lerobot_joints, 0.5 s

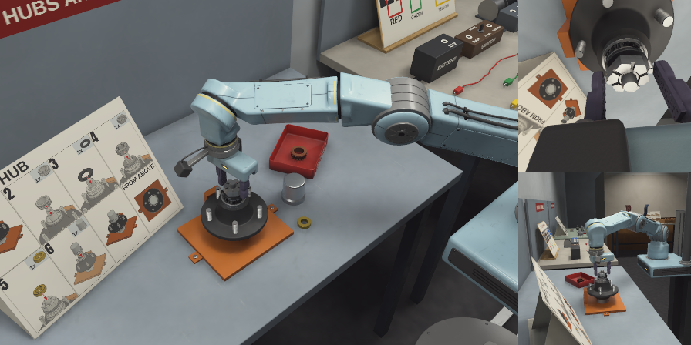R joints -50 69 -14 31 -17 99 92, 546 525 1015, -1 0 -100, -98 -18 1, 50. Torso joints 591. Base. Camera -83 948 1755, 56 -46 -69, -64 -77 0
{"j1.pos": -50.4, "j2.pos": 68.6, "j3.pos": -13.9, "j4.pos": 30.5, "j5.pos": -17.1, "j6.pos": 98.8, "j7.pos": 92.5, "grip.pos": 69, "t1.pos": 591.4, "forward.pos": 0.0, "left.pos": 0.0, "turn_left.pos": 0.0}

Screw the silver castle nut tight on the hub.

{"j1.pos": -50.4, "j2.pos": 69.8, "j3.pos": -6.3, "j4.pos": 27.2, "j5.pos": -25.1, "j6.pos": 100.7, "j7.pos": 36.9, "grip.pos": 69, "t1.pos": 591.5, "forward.pos": 0.0, "left.pos": -0.1, "turn_left.pos": 0.0}
